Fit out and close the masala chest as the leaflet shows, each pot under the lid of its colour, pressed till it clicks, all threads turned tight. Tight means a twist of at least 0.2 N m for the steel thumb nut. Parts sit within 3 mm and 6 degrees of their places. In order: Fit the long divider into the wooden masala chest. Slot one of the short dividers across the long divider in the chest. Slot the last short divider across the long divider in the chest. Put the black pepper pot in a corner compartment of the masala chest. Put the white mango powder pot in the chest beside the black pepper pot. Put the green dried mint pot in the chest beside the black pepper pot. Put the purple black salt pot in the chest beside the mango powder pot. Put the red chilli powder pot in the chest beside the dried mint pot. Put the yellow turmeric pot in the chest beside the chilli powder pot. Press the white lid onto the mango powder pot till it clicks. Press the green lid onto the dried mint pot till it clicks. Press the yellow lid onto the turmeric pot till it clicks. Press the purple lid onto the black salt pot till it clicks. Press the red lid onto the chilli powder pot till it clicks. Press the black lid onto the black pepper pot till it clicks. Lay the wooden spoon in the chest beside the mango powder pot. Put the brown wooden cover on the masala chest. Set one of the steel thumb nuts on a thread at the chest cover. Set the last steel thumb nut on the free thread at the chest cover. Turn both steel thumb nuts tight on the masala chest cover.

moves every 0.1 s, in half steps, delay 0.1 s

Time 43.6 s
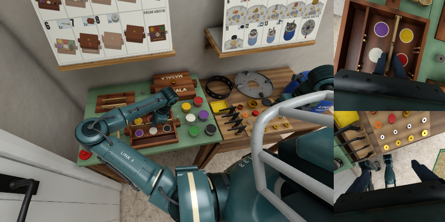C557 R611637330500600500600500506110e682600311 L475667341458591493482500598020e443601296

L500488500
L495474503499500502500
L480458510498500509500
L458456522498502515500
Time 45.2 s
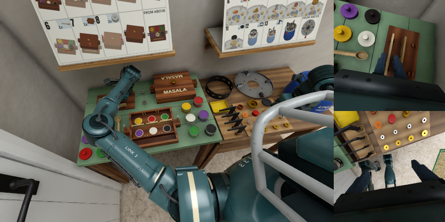C557 R611637330500600500600500506110e682600311 L423658370443582491486501599020e446601302

L461512533505502480500
L480518520503502489500
L492512508503500495500
hold
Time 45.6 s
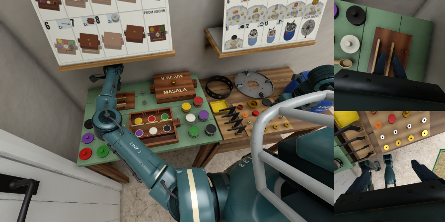C557 R611637330500600500600500506110e682600311 L414660377456590493487501599020e450605307

hold
L498508501
L497518503
L497526503
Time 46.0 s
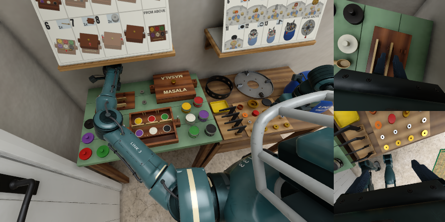C557 R611637330500600500600500506110e682600311 L413661378457590494487500599020e450605307

L499526502
L500522500
L500518500e502498501
L500512500e502496501
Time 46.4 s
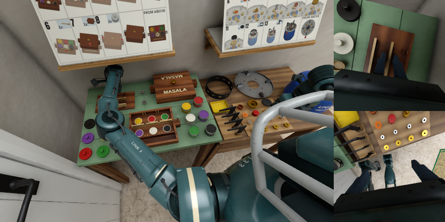C557 R611637330500600500600500506110e682600311 L413666378457590494486500599020e450608308

hold
hold
L500500500500500500480
hold
hold
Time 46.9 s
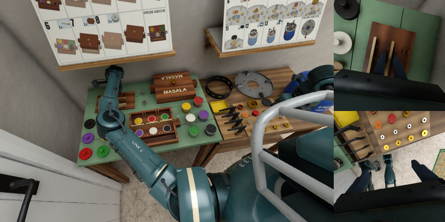C557 R611637330500600500600500507110e682600311 L413668378457590494487500599020e451607308

hold
hold
hold
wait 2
L500488500
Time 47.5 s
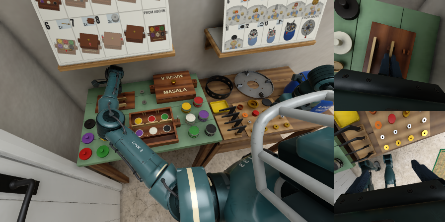C557 R611637330500600500600500506110e682600311 L413668378457590494487500599005e451607308

L501474496500504500500
L502458477500514500500
L506454455500524500500
L516466436500536500500
